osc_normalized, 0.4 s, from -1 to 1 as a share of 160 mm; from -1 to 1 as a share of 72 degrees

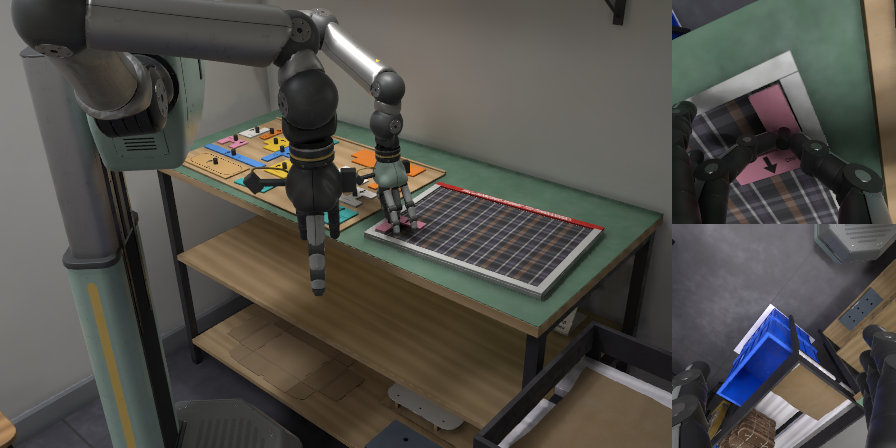R 382 -501 339, 0 0 -100, 0 100 0, 126, tips 0 -75 145, 23 74 147, 0 74 147, -23 74 147. L 531 158 46, 3 -5 -100, -37 93 -5, 7, tips 0 13 144, 23 -79 145, 0 -12 147, -23 -79 145. Base. Camera 425 -1391 873, -2 88 -48, 100 -1 -5

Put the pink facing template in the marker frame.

[0.000, 0.000, 0.000, 0.000, 0.000, 0.000, -1.00, 0.000, 0.000, 0.000, 0.000, 0.000, 0.000, 0.000, 0.000, 0.000, 0.000, 0.000, 0.000, -0.011, 0.003, -0.028, 0.000, 0.000, 0.000, 1.00, 0.000, 0.000, 0.000, 0.000, 0.000, 0.000, 0.000, 0.000, 0.000, 0.000, 0.000, 0.000, 0.000, 0.000, 0.000]
